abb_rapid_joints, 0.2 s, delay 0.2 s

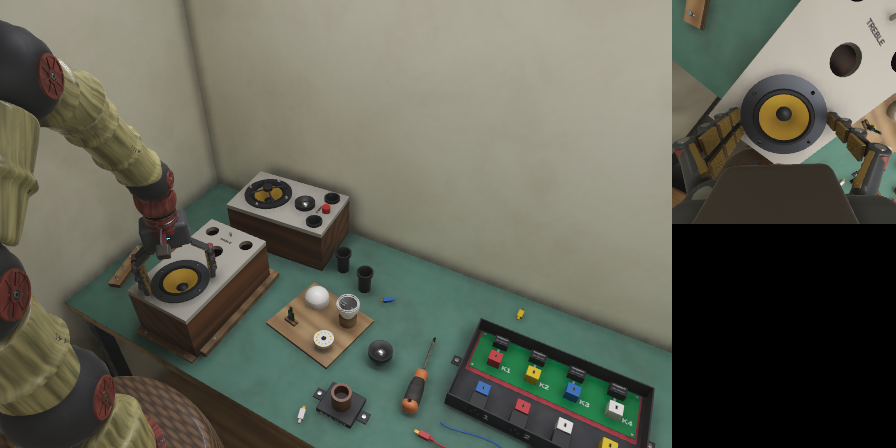R joints -36 -7 53 100 0 33 -17, 381 256 133, 1 0 -100, 80 -60 0, 127. Torso joints 274. Base. Camera -30 -477 954, 61 45 -65, 59 -81 0
MoveAbsJ [-36.1,-7.3,53.4,99.9,-0.1,33.2,-17.1], vmax, fine, tool0;
g_MoveTo 126.7;
Set_torso [274.1];
Set_base [0.0,0.0,0.0];

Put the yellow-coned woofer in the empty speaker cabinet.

MoveAbsJ [-36.1,-7.2,53.3,99.8,-0.1,33.4,-17.1], vmax, fine, tool0;
g_MoveTo 132.0;
Set_base [0.0,-0.1,0.0];
